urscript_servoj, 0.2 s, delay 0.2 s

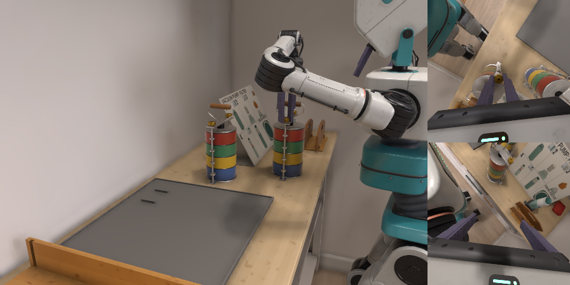R joints 127 76 -46 132 -35 115 26, 198 -265 1198, 34 20 -92, 78 -61 15, 128. L joints 111 26 -82 101 -67 103 -140, 392 79 1089, 0 0 -100, 62 78 0, 24. Torso joints 344. Base. Camera -54 1204 1376, 53 -80 -30, -84 -55 -2
servoj([2.2104, 1.3292, -0.8022, 2.3062, -0.6130, 2.0095, 0.4542]) # right
rq_move(0) # right
servoj([1.9448, 0.4569, -1.4381, 1.7640, -1.1766, 1.7908, -2.4422]) # left
rq_move(206) # left
set_torso([0.344])
set_base([0.000, 0.000, 0.0000])

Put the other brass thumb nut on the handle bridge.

servoj([1.9435, 0.4562, -1.4366, 1.7641, -1.1783, 1.7922, -2.4525]) # left
rq_move(177) # left
set_base([0.000, 0.000, 0.0001])
